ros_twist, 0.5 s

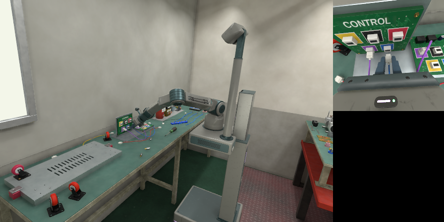R 672 238 64, 70 -1 -71, -1 -100 1, 18. Base. Camera -297 1441 658, 46 -84 -28, -87 -49 6

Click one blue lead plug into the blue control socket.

twist: {linear: {x: 0.007, y: 0.001, z: -0.002}, angular: {x: 0.00, y: 0.00, z: 0.00}}
gripper: {position: 0.000}
cmd_vel: {linear: {x: 0.000, y: 0.000}, angular: {z: 0.000}}
